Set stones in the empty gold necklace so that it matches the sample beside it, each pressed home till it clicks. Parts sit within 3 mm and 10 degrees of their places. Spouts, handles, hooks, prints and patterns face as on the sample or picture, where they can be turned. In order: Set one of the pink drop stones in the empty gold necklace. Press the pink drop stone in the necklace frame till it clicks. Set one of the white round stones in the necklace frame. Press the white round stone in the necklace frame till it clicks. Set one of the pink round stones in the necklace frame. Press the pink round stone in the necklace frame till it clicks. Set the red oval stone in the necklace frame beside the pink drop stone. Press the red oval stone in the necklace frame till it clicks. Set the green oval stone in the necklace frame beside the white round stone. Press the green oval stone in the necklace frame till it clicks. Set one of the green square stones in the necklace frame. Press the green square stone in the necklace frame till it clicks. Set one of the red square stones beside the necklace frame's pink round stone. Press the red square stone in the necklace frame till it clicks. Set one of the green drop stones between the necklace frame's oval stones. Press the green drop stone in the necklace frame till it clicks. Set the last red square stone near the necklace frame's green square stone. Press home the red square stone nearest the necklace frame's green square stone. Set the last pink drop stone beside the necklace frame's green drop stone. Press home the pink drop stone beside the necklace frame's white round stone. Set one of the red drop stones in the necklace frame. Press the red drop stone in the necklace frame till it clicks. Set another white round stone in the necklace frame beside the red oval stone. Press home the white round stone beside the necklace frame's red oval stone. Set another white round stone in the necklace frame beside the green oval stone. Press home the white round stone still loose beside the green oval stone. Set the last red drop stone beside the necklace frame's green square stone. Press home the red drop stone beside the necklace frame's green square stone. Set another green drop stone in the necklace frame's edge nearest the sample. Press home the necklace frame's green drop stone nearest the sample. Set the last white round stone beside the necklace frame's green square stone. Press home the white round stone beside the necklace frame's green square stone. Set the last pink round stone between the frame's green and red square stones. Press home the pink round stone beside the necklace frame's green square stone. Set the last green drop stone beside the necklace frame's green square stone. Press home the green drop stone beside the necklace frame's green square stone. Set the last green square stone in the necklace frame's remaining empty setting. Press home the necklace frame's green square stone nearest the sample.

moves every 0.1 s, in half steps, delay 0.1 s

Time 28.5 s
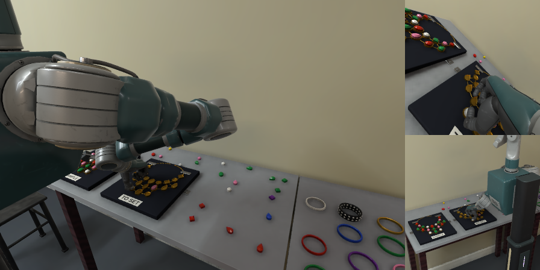C523 R433616410501600507521493598015t517526605i517568608m506543574r490540566l478539559e507546383

hold
R501518503
Rt501498505
Rt502497505
R502512501t502495506i500501500
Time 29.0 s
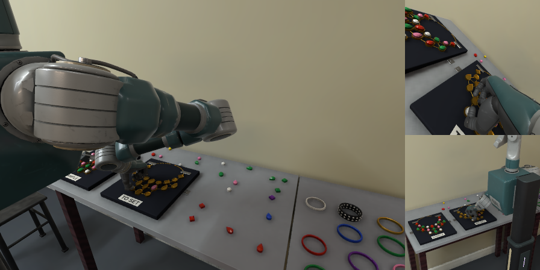C523 R433617409501600506521494598013t516527603i517568608m506543574r490540566l478539559e507546383

R502494501t503494506
R503476507e505482503
R505474528499498502500t502494504e507470504
R509480557494496501500t500499499i500500499e511462505
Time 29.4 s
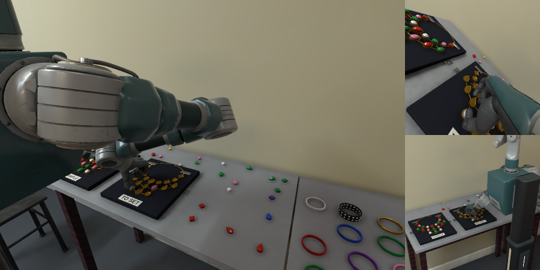C523 R434614411502600506521494598019t518522609i517569608m506543574r490540566l478539559e507545383

R516492593492494502500t499502497e511460505
R520496620490494500500t498503497e502460511
R524498632489494502500e495464514
R523500634489492502500e485472519
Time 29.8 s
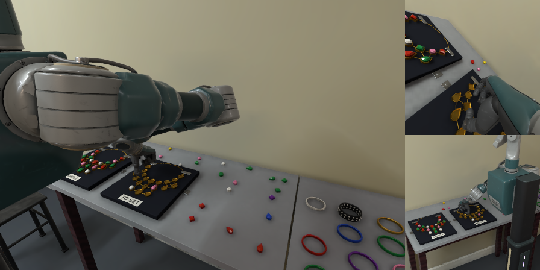C523 R438613431501600499517501599018t517523607i517569607m506543574r490540566l478539559e509537385

R524510632489492502500e473484523
R523522629489492502500e456498528
R522526621489494502500e449506528
R518526604492494502500
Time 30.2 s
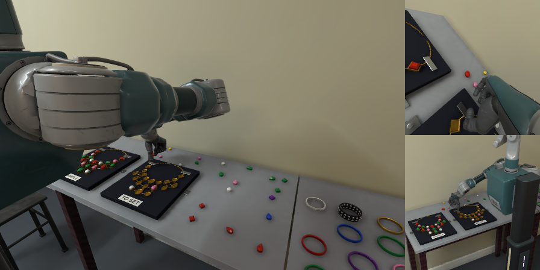C523 R443616457499600490512510599017t517524606i517569607m506543574r490540566l478539559e503533389

R512522576494496501500
R508518549497498501500
R503510521498498499500
hold
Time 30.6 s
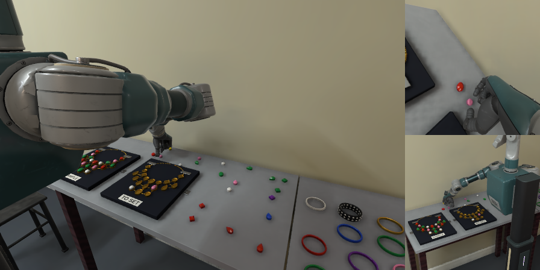C523 R446620471499599485509515598017t517524606i517569607m506543574r490540566l478539560e494536394

R498500499
hold
hold
R497510498500516500500t500502500i500498500
R498520496500530500500t501504500i501495500
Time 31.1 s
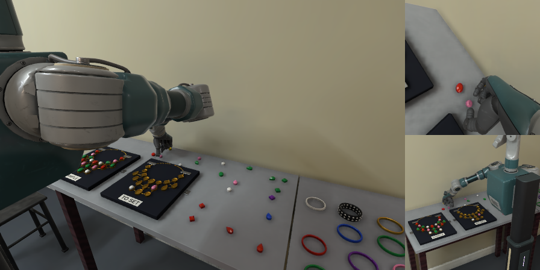C523 R446620472499599486509514599017t517524606i517569607m506543574r490540566l478539559e493537394

R498520496500528500500
R498510499500514500500t501504500i501495500
Ri500496500
Rt500502500i500496501
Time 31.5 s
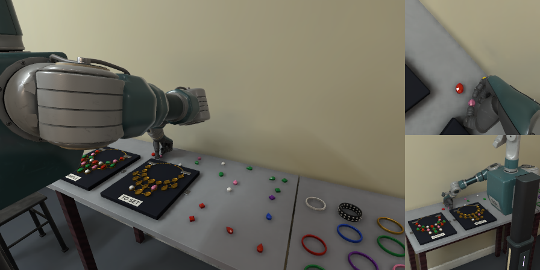C523 R445623472497599486525515596010t518529607i518563607m506543574r490540566l478539559e490539394

Rt500502500i500496501
Rt500503500i501495500
Rt500504500i501494500
Ri500497500
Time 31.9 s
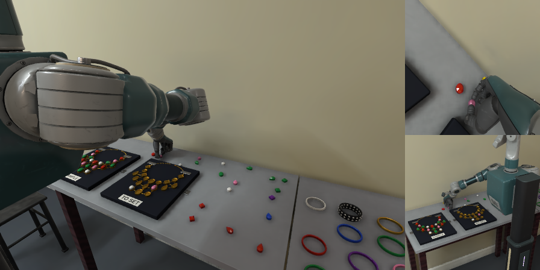C523 R445623472497599486525515596005t518531607i518559608m506543574r490540566l478539559e490540394

R499498497t500501498i500497498
R499486497t501504497i501495496m500500497r500500498l501500498
R498472496500498500500t501506496i502494495r500500497e509476501
R494462481500486500500i501494496m500500497l501501497
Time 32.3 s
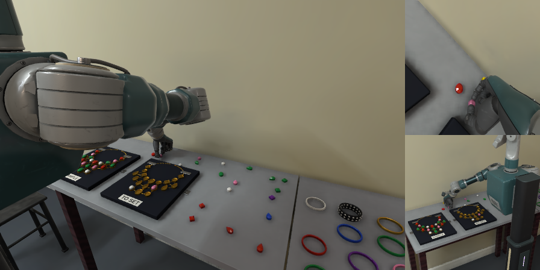C523 R446622472497599486524515596005t518531607i518559608m506544572r490541565l479539559e490539394

R490462462500470500500m500500497r500500497
R484466441500452500500m500500497r500500497l501500498
R480474426500440500500t499505497m500500497l500500498
R477482419500434500500m500500497r500500497l500500498e555472472
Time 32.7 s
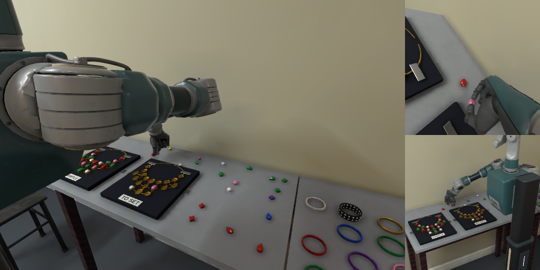C523 R444615463500599485501515599004t519532607i518559608m506544569r490540561l479540556e498533392

R477488417500434500500e546474475
R476490418500434500500m500500497r500501497l500501498e540476477
R476494418500434500500e533480479
R480502426500438500500e522486486
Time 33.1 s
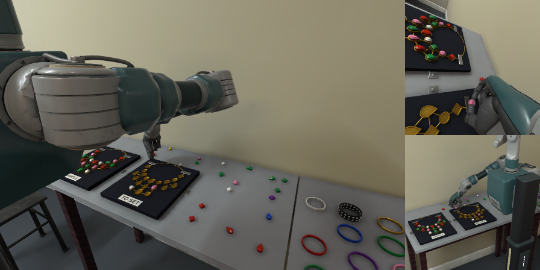C523 R439612447507599488456514589004t518532607i518559608m507544565r490541558l479541553e508528387

R481508436498448499500m500501498r499501499l500501498e513488492
R485514454497462501500
R488512468499474502500
R494510484500486500500r500501499
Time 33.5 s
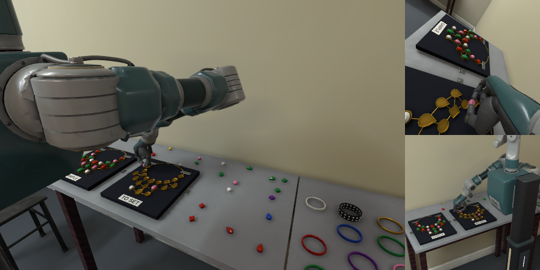C523 R437614435510599490429515569005t518532607i518559608m507545563r490542557l478542551e511525385

R496504492
hold
hold
R498504499497500501500
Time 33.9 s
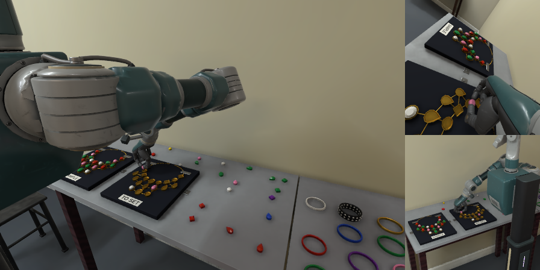C523 R436615434511599490426514566005t518532607i518559608m507545563r490543556l478542551e512526385

R500510500
R498514499
R498512499
hold
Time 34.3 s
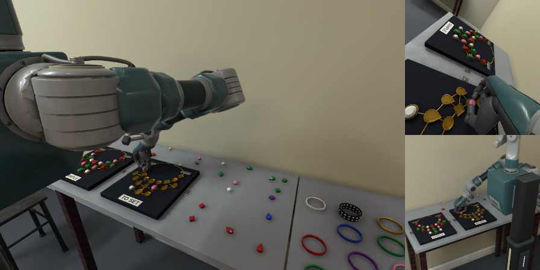C523 R436617434510599489426515566005t518532607i518559608m507545563r490543556l478542551e511527385

R498502499
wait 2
Rt500503498i501496498
R497502498t499500500i500499500
Rt500499500i500501500
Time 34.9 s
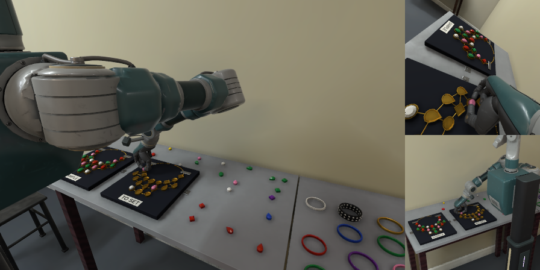C523 R436617434510599489426515566005t518532607i518559608m507545563r490543556l478542551e511527385

Rt500498500i500502500
Rt501497500i500503500
R498498499t500496500i499504500m500500501
R498492499503500502500t499494500i499507499m500499505r500498503l500499501
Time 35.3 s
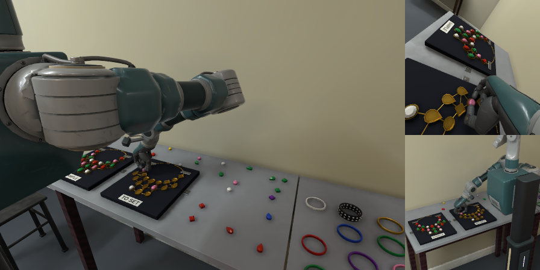C523 R436618434510599489426515566009t518530607i518562608m507545563r490543556l478542551e511527385

R497486501505500506500t499497500m500500506r500498506l501498505
R493484503509502511500m500500506r500499504l500498504
R489486509513502516500m500500506r500500503l500500504
R482494512516500518500m500499505r500500502l500499504
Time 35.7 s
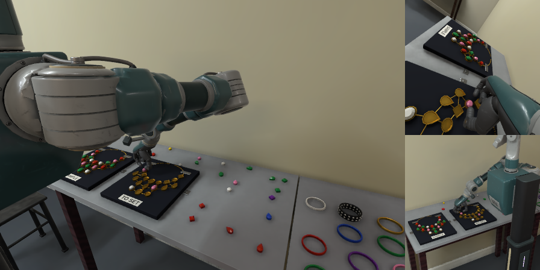C523 R436615434505600494426508567015t517526607i517568607m507544570r490541561l478540555e513528383

R480500515518500517500l501499504
R483506510r500500502
R492510504504500505500r500500502
R497514501r500500502
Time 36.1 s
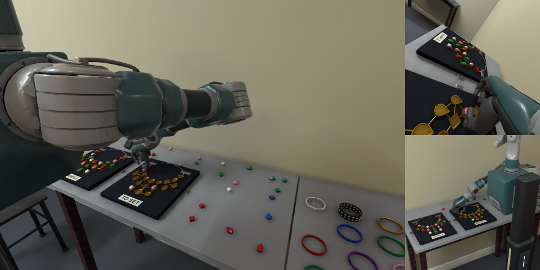C523 R432615437495600503426495567015t517526607i517568607m507543574r490541563l479539559e516534380

R497518498r500500502
R498518496
R497520498
R498520499
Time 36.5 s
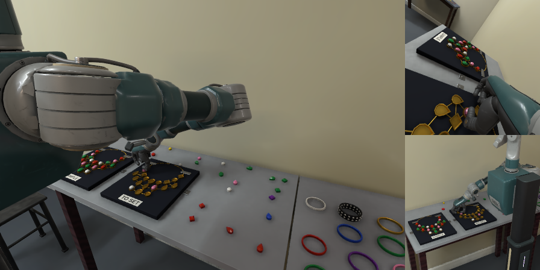C523 R432617437494600503426494567014t516527605i517568607m507543574r490541566l479539559e515535379

hold
Rt501498503
hold
R497514498t501495504i500502500
R497496498t501494505e503492499
R497476501500502500500t501493505e504482501
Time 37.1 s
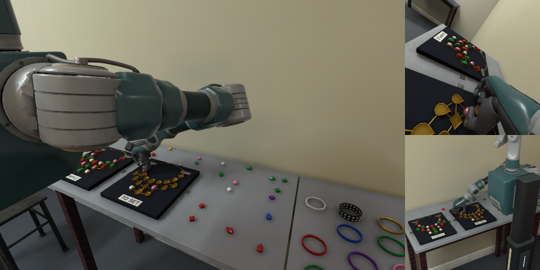C523 R432617437495600503426494567014t517527604i517569607m507543574r490541566l479539559e515535380

R499474509499514502500e506498495
R501478520498530503500t500499499e504522491
R504492534495550504500t499502498e493546493
R503498546495562504500t499503498e482554498
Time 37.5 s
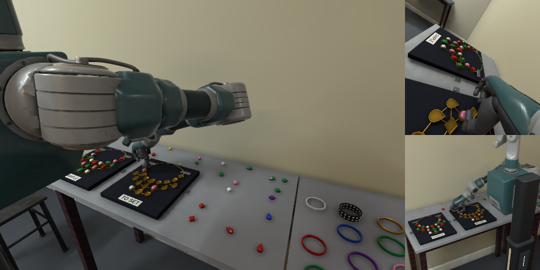C523 R432613440494600502433494574021t518520609i517570608m507543574r490541566l479539559e516535379

R503500553494568505500
R503500553496570507500
R501500552496570507500
R502500550497570508500e453538519
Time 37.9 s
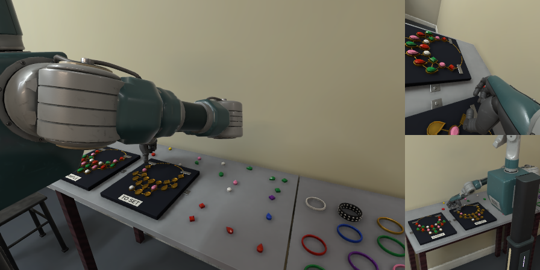C523 R433613450491600501473496596019t517523607i517570608m507543574r490541566l479539559e511546379

R501498552497570508500e448530523
R502500550499570509500e443528524
R501500549500568507500e437526525
R501502549502568508500e432522526
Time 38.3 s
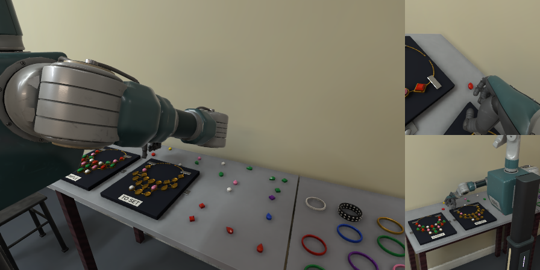C523 R434613460487599505521498598019t517523607i517570608m507543574r490541566l479539559e501553383

R501512549502570508500e423520528
R501522549503568507500
R500530543504562505500
R500526536504554505500
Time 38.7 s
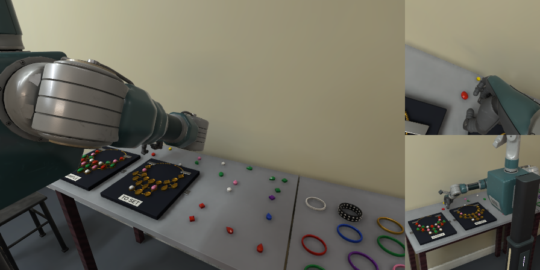C523 R435615471485598512564500576019t517523607i517570608m507543574r490541566l479539559e486557388

R500522524505540503500
R500516517503526502500
R500510507502514501500
hold
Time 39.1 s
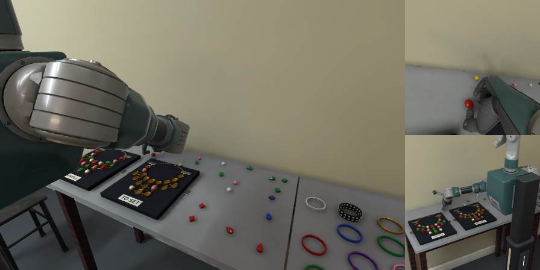C523 R435620477487597519584500554019t517523607i517570608m507543574r490541566l479539559e473560391

hold
hold
hold
R501498498
hold
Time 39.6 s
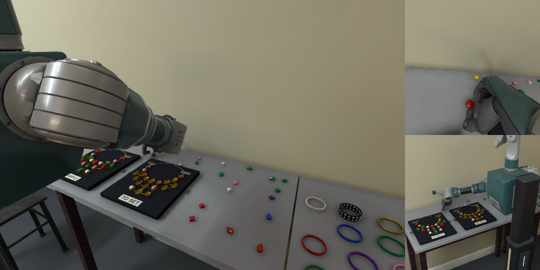C523 R435620478487597520585501552019t517523607i517570608m507543574r490541566l479539559e472560391

hold
hold
R498508499501500498500t500504500i500495500
R497516498
R498516496i500495500
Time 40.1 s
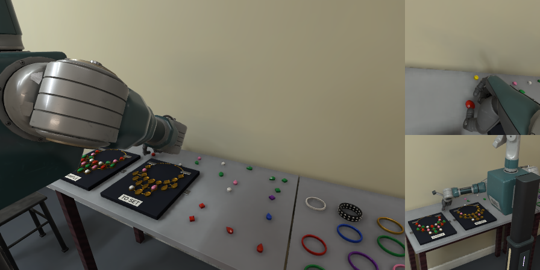C523 R435621478488597520585500552016t517525607i517568608m507543574r490541566l479539559e472560391

R499508497t501503499i501495500
Ri501495500
Rt501502500i501495500
Rt500503500i500495500
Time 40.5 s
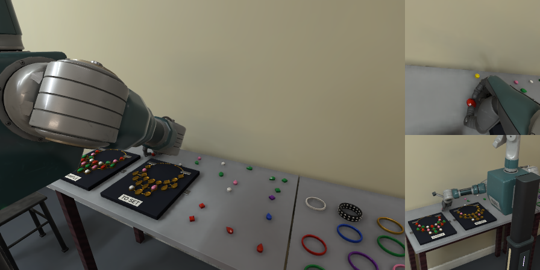C523 R435623478488597520585500552009t518529606i518562608m507543574r490541566l479539559e471561390

Rt500504500i500495500
Rt500502500i500499500
Rt500502499i500498498
R498498499t500504498i501495497m500500497r500500497l500501498
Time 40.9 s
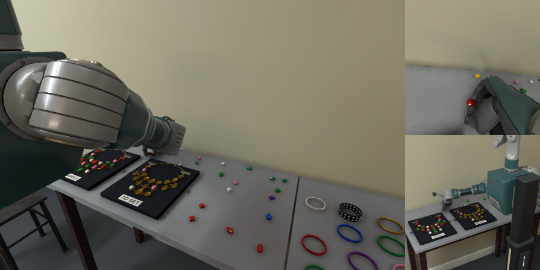C523 R435623478488597520585500552006t518530607i518560609m507543574r490541566l479539559e471561391

R498486499t500505497i501493496l501500497
R499470497501498498500m500500497r500500497l501500497
R503462485501486498500t500506496i501492496m500500497r500500497l501501498e542486499
R507460471500470500500t500506497m500500497l500500498
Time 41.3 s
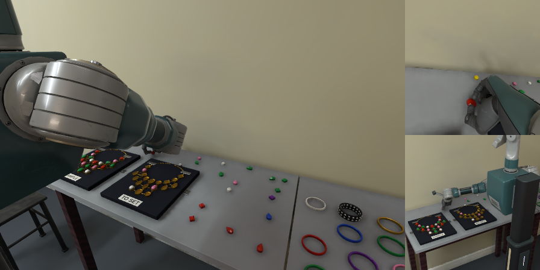C523 R435619477488597520585499553006t518531607i518560608m507543570r490541562l479539556e472560391

R514466454500452500500m500500497r500500497l500500498
R515474442500438500500
R514482437500432500500m500500497r500501497l500501498e610486456
R511486437499430502500e602476456
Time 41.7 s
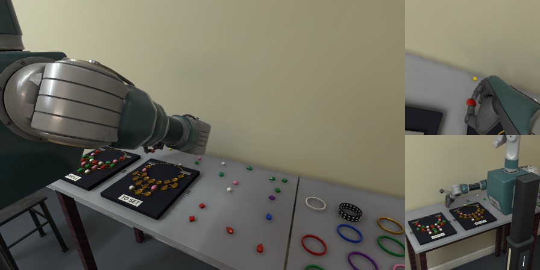C523 R437613468482597515561499579006t518531607i518560608m507543567r490540559l479539554e490559386

R511490437499430502500e594472455
R511492437500432500500m500501498r499501498l500501498e584468455
R511496437500432500500
R510498439500430500500
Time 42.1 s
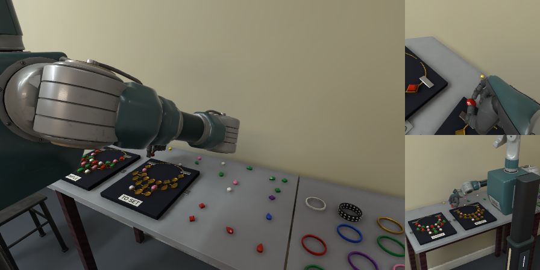C523 R440611454477597504518500598006t518531607i518560608m507544564r490542557l478541552e509553377

R510500439499430502500
R510500439499430502500
R508500438498430499500
R510500439498432499500
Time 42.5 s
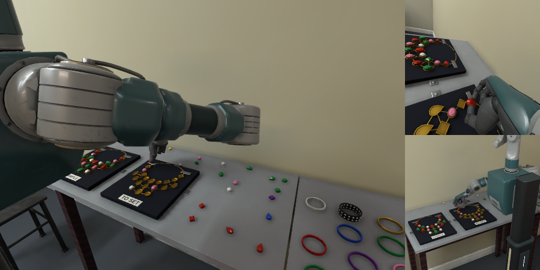C523 R442611441478597492469500595006t518531607i518560608m507544564r490542556l478541551e521545370

R510500439500432500500
R510500439499432502500
R508500438499430502500
R507502440498432499500
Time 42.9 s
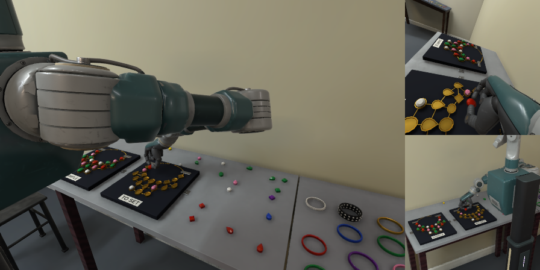C523 R445611428484597483429501570006t518531607i518560608m507544564r490542556l478541551e526536368

R507506444498438499500
R505510450498446499500
R503514461499458502500e496514499
R501514474500472500500e495508504
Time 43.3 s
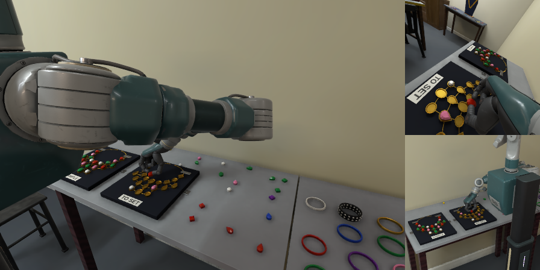C523 R447613417492597477407501536006t518531607i518560608m507544564r490542556l478541551e526540365

R499510487500486500500
hold
hold
R498498499498500499500
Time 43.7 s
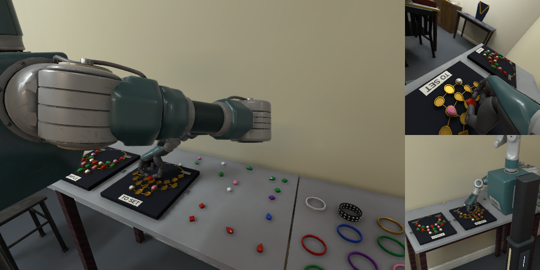C523 R447614415493597476404500527006t518531607i518560608m507544564r490542556l478541551e526541366

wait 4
R497500501
hold
hold
hold
R497508498
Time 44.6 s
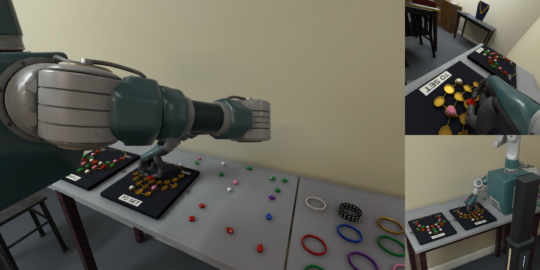C523 R447614415494597475404501527006t518531607i518560608m507544564r490542556l478541551e525541366

R497514498
R497516498502502501500
R498512499
hold
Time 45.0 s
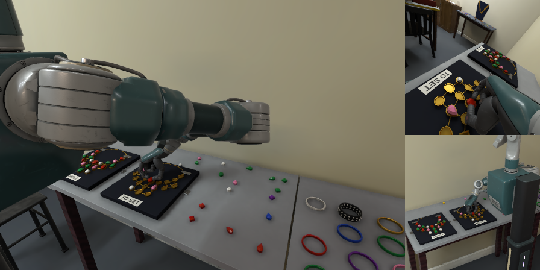C523 R447617415493597476404500528006t518531607i518560608m507544564r490542556l478541551e525542366

hold
hold
R498500499t500503498i500496499
R498502499t500501500i500499500
Rt500499500i500501500
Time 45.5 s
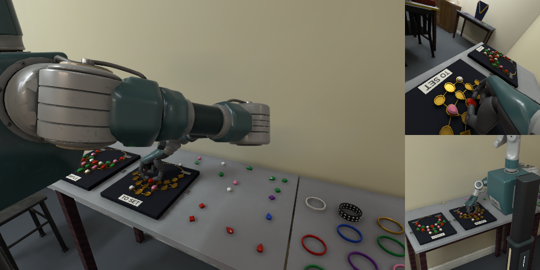C523 R447617415493597476404500528006t517531607i518560608m507544564r490542556l478541551e525543365

Rt500498500i500502499
Rt500497500i500503500
Rt500496500i499505500m500500501r500500501l500500501
R496492499t500495500i499506500m500499505r500500503l500500503
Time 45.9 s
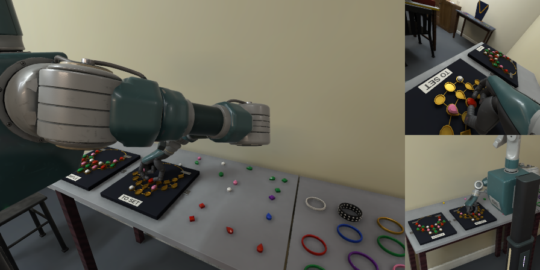C523 R447618414493597476404500528009t517529607i518562608m507544564r490542556l478541551e525543365

R496484499503500499500t500497499m500500506r500499503l500499503
R490482500508500503500t500499499m500500506r500498507l501498505
R483484500511500505500m500500506r500499505l501499503
R476492500511500505500r500500504l500500503
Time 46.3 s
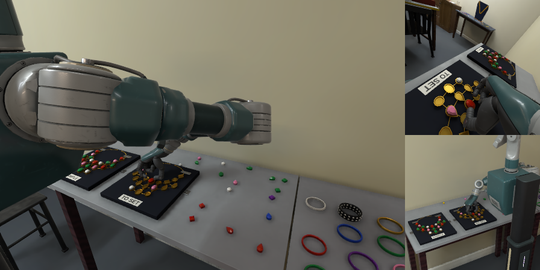C523 R447615415492597479404499528016t517525606i517568608m507544569r490541560l478540555e526542365

R473500504509502504500r500500502l500500502
R479508503505502503500r500500502
R488510499r500500502l501500501
R496514499l501500501
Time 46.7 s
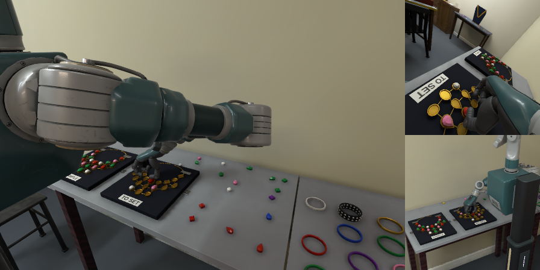C523 R442615416489598485404494528015t517525606i517568608m507544574r490540565l478539558e525544364

R498516499
R498520499
R497522498t499500502
hold
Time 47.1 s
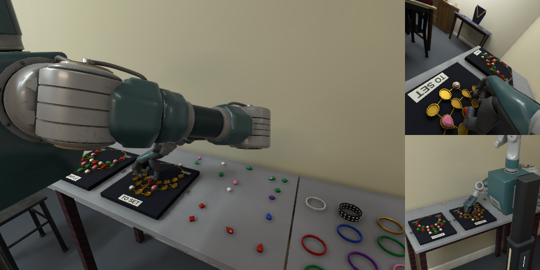C523 R442616416489598485404494529014t518527604i517568608m507544574r490540566l479539559e525545364

Rt498498504
Rt497498505
Rt497497505
R495520497
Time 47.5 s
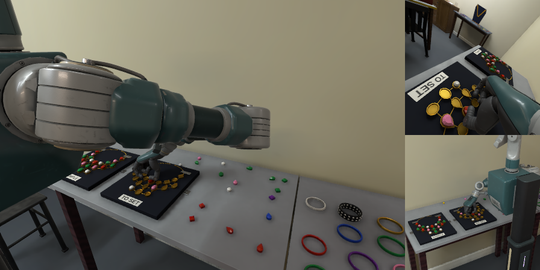C523 R442617416489598485404494529014t519527604i517568608m507544574r490540566l479539559e525545365

R495526497t496497505
R498530496t496497505
R496532495
Rt495496506
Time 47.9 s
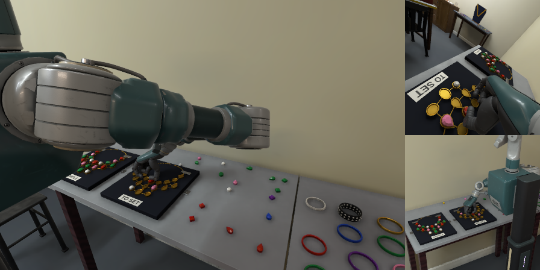C523 R442617416490598485404494529014t519527604i517568608m507544574r490540566l479539559e525545365

hold
Rt494496507
R495526497t494493507i500503499
R495502497t494492507e503500495
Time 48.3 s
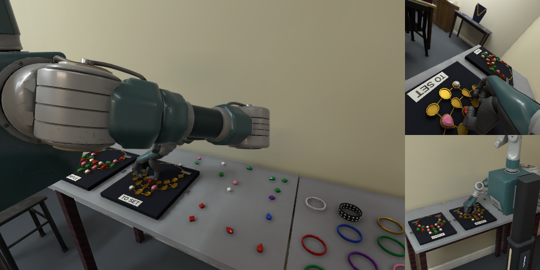C523 R442617416490598485404495529014t518526604i517568608m507544574r490540566l479539559e525545365

R502480497501498503500t494492507i500502500e510486492
R528476505503494502500e518486481
R556482509510492500500t498497501e523490470
R590492513515488496500t503503496e527492460
